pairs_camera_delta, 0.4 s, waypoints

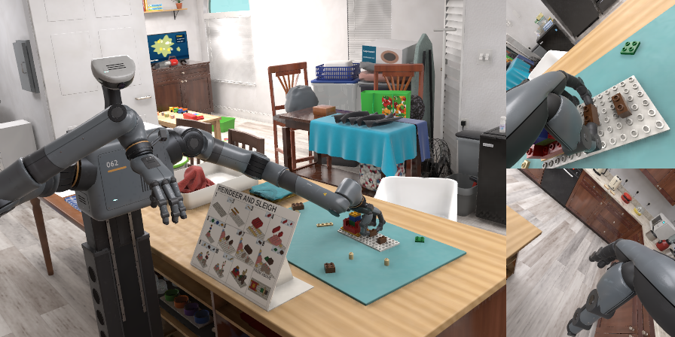R -209 97 1259, 8 95 30, 63 19 -76, 96, tips 17 -13 122, 29 106 123, 6 107 125, -18 107 121. L 429 235 1906, 8 95 30, -75 26 -61, 14, tips 16 -25 108, 26 -66 110, 6 -45 63, -13 -42 56. Base. Camera 862, -8 -95 -30

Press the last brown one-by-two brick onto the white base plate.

R: position x=+0 y=+0 z=+0 thumb thumb_x=+0 thumb_y=+0 thumb_z=+0 | L: position x=+0 y=+4 z=+1 rotation rx=-0.2 ry=-2.3 rz=-0.8 grip=-14 thumb thumb_x=+3 thumb_y=-16 thumb_z=-6 index index_x=-1 index_y=+17 index_z=-9 middle middle_x=+0 middle_y=+0 middle_z=+0 ring ring_x=+0 ring_y=+0 ring_z=+0 | base forward=-1 left=+0 turn_left=+0.0
